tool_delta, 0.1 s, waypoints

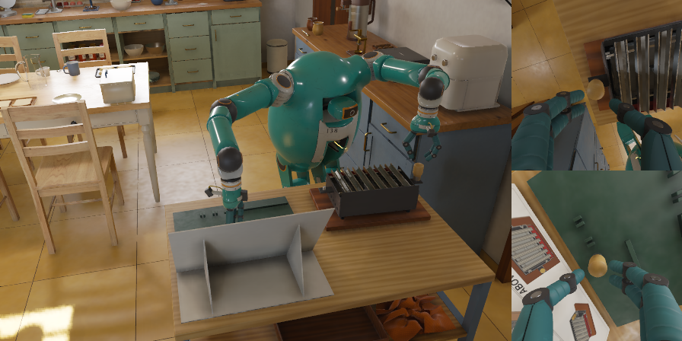R -89 853 1116, 0 100 0, 20 0 98, 34, tips 0 -26 145, 12 25 147, -12 25 146. L 530 745 1342, 0 100 0, -99 0 13, 35, tips 0 26 145, 12 -26 146, -12 -25 146. Base. Camera 940, -1 51 86, 100 3 0

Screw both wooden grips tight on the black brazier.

R500500515501499501501t500501500i500500500m500500500 L500499499500500500501t500500500i500500500m500499500 B499500500
